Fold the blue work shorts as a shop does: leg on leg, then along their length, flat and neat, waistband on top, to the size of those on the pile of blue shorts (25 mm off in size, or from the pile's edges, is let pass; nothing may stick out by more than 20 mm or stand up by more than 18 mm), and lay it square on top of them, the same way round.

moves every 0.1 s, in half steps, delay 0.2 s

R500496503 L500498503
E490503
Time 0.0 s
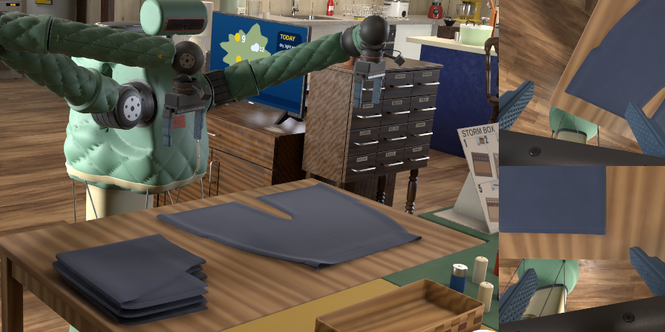C516 R463625737500600500443500418110e337560733 L591605807500600500443500418110e597570932

E465511
R497498503 E431522
E401531
E385536
E390534
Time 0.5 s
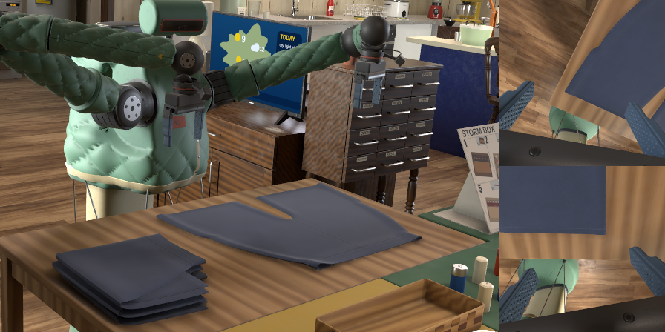C516 R463625737500600500443500418110e337560733 L591605807500600500443500418110e597570932

E414527
hold
hold
hold
hold
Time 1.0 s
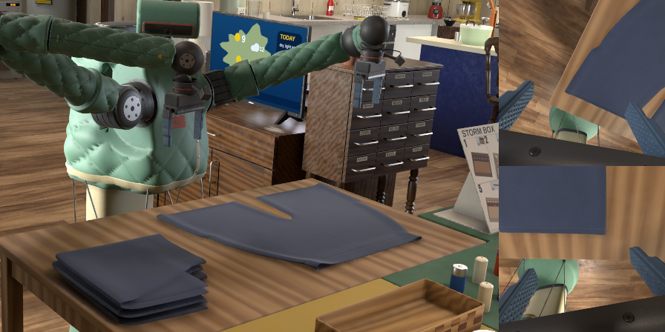C516 R463625737500600500443500418110e337560733 L591605807500600500443500418110e597570932

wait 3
R500494504 L498494504
R500486504e513484495 L498486504e501494490
R500474502e511470495 L500474504e503480490
R498458502e511456495 L500460502e503466490
R498448504e510450497 L500450504e501458490
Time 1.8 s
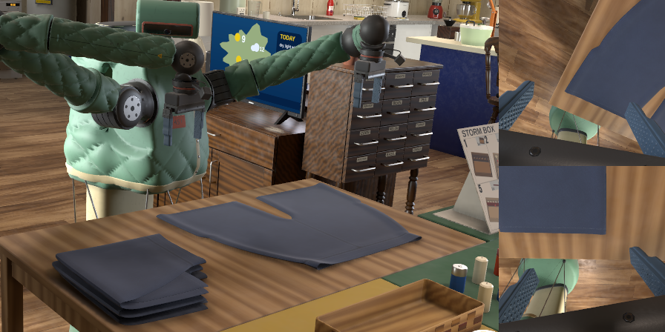C516 R463624737500600500443500418110e337559734 L591604807500600500443500418110e597569932

R500442504e510446499 L500442504e499456488
R500448502e512450497 L500446504e501460488
R500454502e512452497 L500454502e501464488
R500458502e511456495 L500460502e501466490
R498458502e511456495 L500460502e503466490
